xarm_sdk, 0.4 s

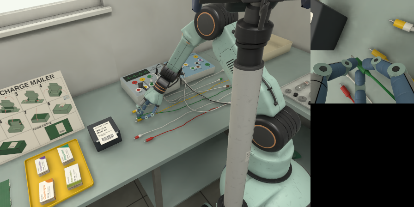R 456 226 55, 7 63 -77, -5 -77 -63, 11, tips 0 -17 147, 11 2 144, -11 2 144. Base. Camera -252 528 785, 67 -36 -65, -52 -85 -6
arm.set_servo_cartesian([456.4, 226.2, 55.5, -140.7, -1.4, -4.5])
arm.set_gripper_position(66)
arm.move_thumb(0.0, -17.4, 146.8)
arm.move_index(11.2, 2.0, 144.4)
arm.move_middle(-11.5, 2.1, 144.5)
base.move(0.0, 0.0, 0.0)

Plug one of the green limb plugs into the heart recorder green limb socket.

arm.set_servo_cartesian([525.1, 205.4, 110.5, -163.0, -6.7, 3.6])
arm.set_gripper_position(0)
arm.move_thumb(0.0, -18.2, 146.5)
arm.move_index(-2.5, 1.3, 137.9)
arm.move_middle(2.4, 1.5, 138.0)
base.move(0.0, -0.1, 0.0)
